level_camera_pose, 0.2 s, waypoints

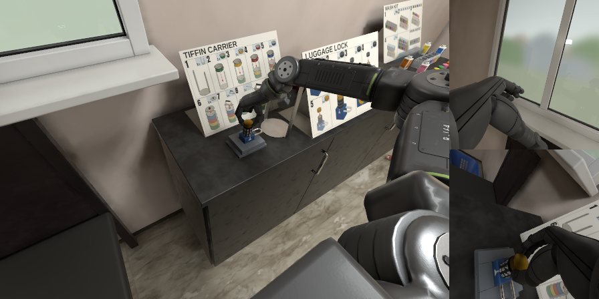R 77 420 528, 0 100 0, -97 0 24, 25, tips 13 19 105, 20 56 106, 5 57 106, -8 34 55, -18 33 50. L -456 -2 -26, -9 46 88, 94 34 -9, 81, tips 13 10 103, 18 -89 104, 3 -89 105, -11 -90 102, -24 -88 86. Base. Head -32 46. Camera 525, 0 72 69, 100 0 0
R519605382500600500403500524025t500500500i500500500m500500500r500500500l500500500 L386499243491546588594534491081t500500500i500500500m500500500r500500500l500500500 B500500500 E500500

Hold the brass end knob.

R519605382501600500411501546009t500510498i499496499m500496498r500500499l500500498
